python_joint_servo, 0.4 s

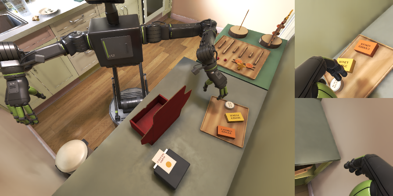R joints 93 61 -54 103 -105 98 -143, 488 -314 1056, 0 0 -100, 100 0 0, 96, tips 15 -12 123, 21 106 124, 4 106 125, -13 107 122, -28 104 102. L joints 115 90 -107 118 58 -82 67, 421 474 906, 2 2 -100, -78 -63 -3, 65, tips 15 -7 125, 24 -86 125, 6 -87 126, -10 -40 66, -21 -39 60. Torso joints 298. Base. Camera 851 100 1534, -59 4 -81, 13 99 -4
right.servo_j([1.615, 1.057, -0.951, 1.803, -1.828, 1.711, -2.502])
right.gripper.move(0.096)
right.move_thumb(0.015, -0.012, 0.123)
right.move_index(0.021, 0.106, 0.124)
right.move_middle(0.004, 0.106, 0.125)
right.move_ring(-0.013, 0.107, 0.122)
right.move_little(-0.028, 0.104, 0.102)
left.servo_j([2.010, 1.568, -1.864, 2.060, 1.016, -1.434, 1.176])
left.gripper.move(0.065)
left.move_thumb(0.015, -0.007, 0.125)
left.move_index(0.024, -0.086, 0.125)
left.move_middle(0.006, -0.087, 0.126)
left.move_ring(-0.010, -0.040, 0.066)
left.move_little(-0.021, -0.039, 0.060)
torso.move(0.298)
base.move(0.000, 0.000, 0.000)

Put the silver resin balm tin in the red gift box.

left.servo_j([1.917, 1.600, -1.880, 1.791, 1.033, -1.200, 0.961])
left.gripper.move(0.064)
